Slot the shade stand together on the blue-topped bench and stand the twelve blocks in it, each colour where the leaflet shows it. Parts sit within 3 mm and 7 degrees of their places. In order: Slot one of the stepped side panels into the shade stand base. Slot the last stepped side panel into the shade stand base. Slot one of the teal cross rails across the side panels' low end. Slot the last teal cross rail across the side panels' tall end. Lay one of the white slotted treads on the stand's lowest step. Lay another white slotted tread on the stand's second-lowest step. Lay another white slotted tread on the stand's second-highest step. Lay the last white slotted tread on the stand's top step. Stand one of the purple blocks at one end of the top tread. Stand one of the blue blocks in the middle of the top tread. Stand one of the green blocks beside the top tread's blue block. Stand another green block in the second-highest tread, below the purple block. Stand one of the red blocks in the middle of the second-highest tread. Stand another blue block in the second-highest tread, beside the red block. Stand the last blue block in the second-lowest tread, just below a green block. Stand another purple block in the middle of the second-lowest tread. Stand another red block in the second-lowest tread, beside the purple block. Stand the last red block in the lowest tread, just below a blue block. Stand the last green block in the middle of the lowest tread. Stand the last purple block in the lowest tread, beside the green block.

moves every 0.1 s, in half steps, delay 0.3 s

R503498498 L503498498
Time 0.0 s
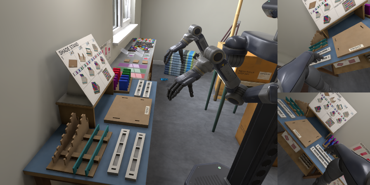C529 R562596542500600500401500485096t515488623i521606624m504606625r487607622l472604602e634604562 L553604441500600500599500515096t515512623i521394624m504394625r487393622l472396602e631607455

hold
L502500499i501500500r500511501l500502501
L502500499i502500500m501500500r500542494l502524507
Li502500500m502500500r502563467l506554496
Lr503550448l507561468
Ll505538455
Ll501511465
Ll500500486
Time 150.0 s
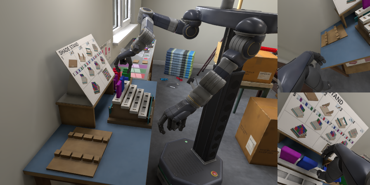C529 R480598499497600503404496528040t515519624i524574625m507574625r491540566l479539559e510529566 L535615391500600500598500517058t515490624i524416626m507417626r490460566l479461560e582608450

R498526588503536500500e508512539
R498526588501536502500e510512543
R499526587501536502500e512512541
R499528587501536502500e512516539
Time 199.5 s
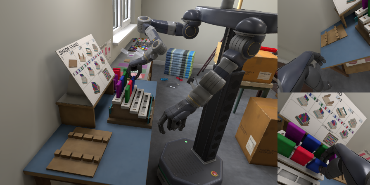C529 R494610503488599501403488520012t515533624i524559625m507560625r490543556l478542551e509542570 L535615391500600500598500517058t515490624i524416626m507417626r490460566l479461560e582608450

Re522588506
Re527586502
Re532584495
Re535580490
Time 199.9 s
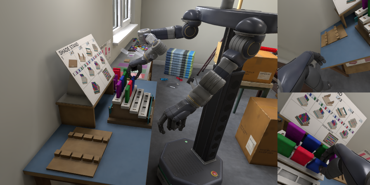C529 R494610503488599501403488520012t515533624i523560625m507560625r490543556l478542551e512562573 L535615391500600500598500517058t515490624i524416626m507417626r490460566l479461560e582608450

Re539576488
Re540572484
Re544568481
Re547564476
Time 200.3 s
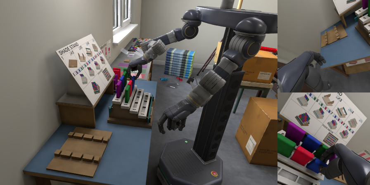C529 R494610503488599501403488520012t515533624i523560625m507560625r490543556l478542551e518580572 L535615391500600500598500517058t515490624i524416626m507417626r490460566l479461560e582608450

Re549560475
Re549556472
Re549550469
Re551544468
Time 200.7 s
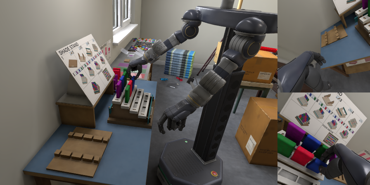C529 R494610503488599501403488520012t515533624i523560625m507560625r490543556l478542551e527594568 L535615391500600500598500517058t515490624i524416626m507417626r490460566l479461560e582608450

Re550540466
Re547536466
Re547530466
Re545526467
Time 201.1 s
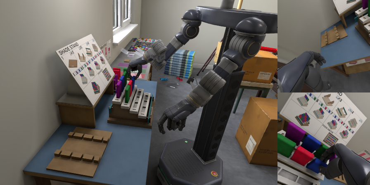C529 R494610503488599501403488520012t515533624i523560625m507560625r490543556l478542551e538605561 L535615391500600500598500517058t515490624i524416626m507417626r490460566l479461560e582608450

Re544522468
Re541518468
Re539514469
Rt502518494i499491497m499490496e536512472
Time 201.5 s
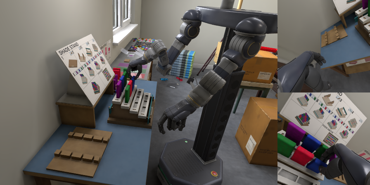C529 R494610503488599501403488520012t515533624i523560625m507560625r490543556l478542551e548611554 L535615391500600500598500517058t515490624i524416626m507417626r490460566l479461560e582608450

Rt501508498i500496499m499496498
Rt500499500i500501500m500501500e511504491
Rt500499500i500502500m500502500
Rt500497500i499503500m501503500
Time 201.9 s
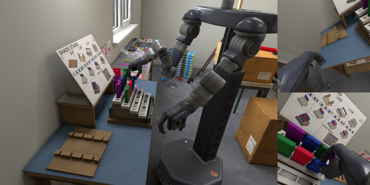C529 R494610503488599501403488520012t515533624i523560625m507560625r490543556l478542551e556615547 L535615391500600500598500517058t515490624i524416626m507417626r490460566l479461560e582608450

R501500502t500497500i500504500m500504500
Rt500494500i500506500m500506500r500499502l500499501
Ri500505500r500498506l500499503
Ri500504500m500503500r500499504l500499503
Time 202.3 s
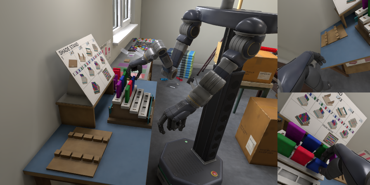C529 R494610503488599502403488520018t514530624i523563625m507563625r490543556l478542551e557615546 L535615391500600500598500517058t515490624i524416626m507417626r490460566l479461560e582608450

Rr500497504l501498506
Rr500498504
R504500502501500504500l500500503
R506498501501500512500l500500502
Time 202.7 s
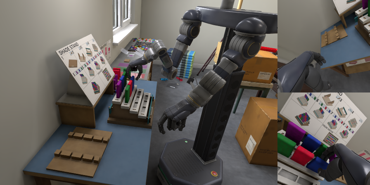C529 R494610503488599502403488520028t514525624i523568625m507568625r490541560l478541554e557615546 L535615391500600500598500517058t515490624i524416626m507417626r490460566l479461560e582608450

R508484501501500514500r500500502
R508466501501500514500r500501502
R508456517500500510500
R507454538497500502500
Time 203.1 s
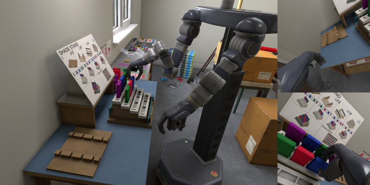C529 R495610503482598502404482520029t514525624i523569625m507569625r490539564l478539559e559616547 L535615391500600500598500517058t515490624i524416626m507417626r490460566l479461560e582608450

R498464562495498497500t501499500
R484478581492498493500
R472510585490498490500
R465542578490498490500
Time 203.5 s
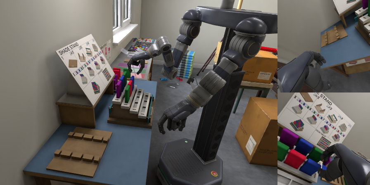C529 R496601508477597501405478520029t514525624i523569625m507569625r490540566l478539559e558616547 L535616391500600500598500517058t515490624i524416626m507417626r490460566l479461560e582608450

R465562576490498490500
R471568576491498492500
R475570575489498493500
R475570575489498493500
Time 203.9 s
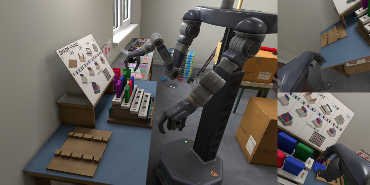C529 R490605525484599494403486519030t515524624i523569625m507569625r490540566l478539559e563618552 L535615391500600500598500517058t515490624i524416626m507417626r490460566l479461560e582608450

R471570576492500493500
R465570576492500493500
R461572566492498493500
R457574556493498495500
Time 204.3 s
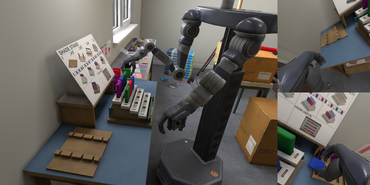C529 R484621542491599486402494519030t515524624i523569625m507569625r490540566l478539559e574620556 L535615391500600500598500517058t515490624i524416626m507417626r490460566l479461560e582608450

R467566536496500498500
R483554514
R496532501500500500500
R502510499
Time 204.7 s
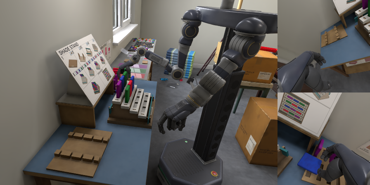C529 R476635554496598481402500518030t515524624i523569625m507569625r490540566l478539559e574620557 L535615391500600500598500517058t515490624i524416626m507417626r490460566l479461560e582608450

hold
hold
R502500499t500493500i500507500m500508500
Rt500485500i500515500m500516500
Rt500478500i500522500m500523500
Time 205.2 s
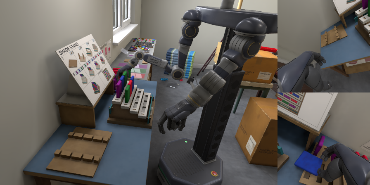C529 R474643556496598480402500518030t515524624i523569625m507569625r490540566l478539559e574620557 L535615391500600500598500517058t515490624i524416626m507417626r490460566l479461560e582608450

Rt500482500i500518500m500518500
Rt500489500
hold
hold
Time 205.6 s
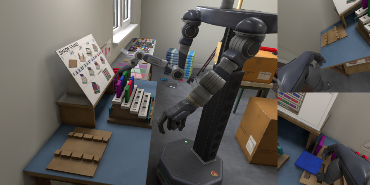C529 R474643556496598480402500518051t515514624i523580625m507580625r490540566l478539559e574620557 L535615391500600500598500517058t515490624i524416626m507417626r490460566l479461560e582608450

R500506500
R500516497
R502522496
R502524496
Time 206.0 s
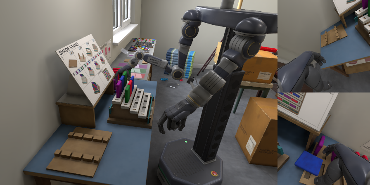C529 R474643556496598480402500518080t515499624i523594625m507594625r490540566l478539559e574620557 L535615391500600500598500517058t515490624i524416626m507417626r490460566l479461560e582608450

R501524494
R501522494
R500514497
R502506499
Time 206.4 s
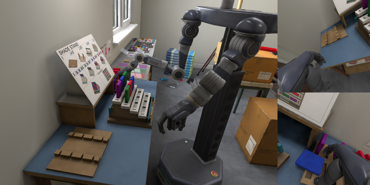C529 R473648555496598480402500518080t515499624i523594625m507594625r490540566l478539559e576620557 L535615391500600500598500517058t515490624i524416626m507417626r490460566l479461560e582608450

hold
hold
R501500502t500503500i500498500m499498500
R501502502t500511500i500489500m499490500
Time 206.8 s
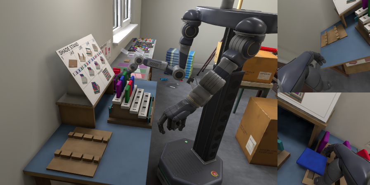C529 R473651554496598480402500518080t515499624i523594625m507594625r490540566l478539559e576620556 L535615391500600500598500517058t515490624i524416626m507417626r490460566l479461560e582608450

Rt500513500i500488500m500488500
Rt500506500i500497500m500497500
Rt501520498i500491500m500491499r500500498l501500498
Rt502533494i499484499m500485497r500500497
Rt503537491i499480498m500481496r500500497l501501497
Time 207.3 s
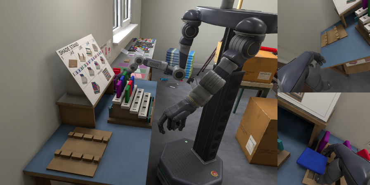C529 R473652554496598480402500518062t515508624i523585625m506586625r490540566l478539559e577620556 L535615391500600500598500517058t515490624i524416626m507417626r490460566l479461560e582608450

Rt502532493i499483498m499484497r500500497
Rt502529494i499484498m499485497r500500497l501500498
R503496500t502522497i499487499m499488498r500500497l500500498
R503488500t501516498i499490499m500491499r500500497l500500498
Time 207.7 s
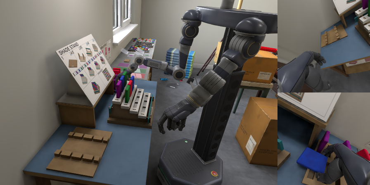C529 R473652554496598480402500518056t515513624i524583626m507584625r490540563l479540557e577620556 L535615391500600500598500517058t515490624i524416626m507417626r490460566l479461560e582608450

R503480500t501512499i499493500m500493500l500500498
R507470502t501509500i499494500m500495500r500501497l500501498
R512466503t501507500i500496500m500496500l500501498
R519460505t501510499i500495499m500495499
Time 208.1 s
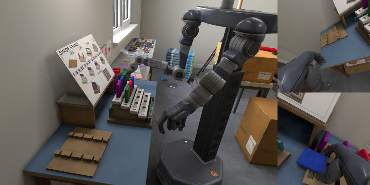C529 R473650554496598480402500518057t515512624i524583625m506584625r490540560l479540554e577620556 L535615391500600500598500517058t515490624i524416626m507417626r490460566l479461560e582608450

R525458506t501516498i499493499m500493498r500501499l500501499
R524464504t501522497i499489499m500490498
R517474502r499501499
R508486501t501520498i499490500m500491499r499501499
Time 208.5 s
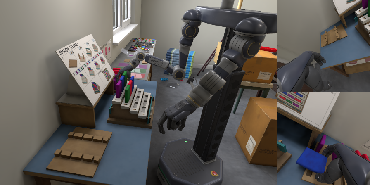C529 R476642555496598480402500518058t515511625i524583625m506584625r490541557l478541552e577620556 L535615391500600500598500517058t515490624i524416626m507417626r490460566l479461560e582608450

Rt501518498i499491500
R501498502t501517498i499492499m500492499r500501499
Rt501516498
R503496500
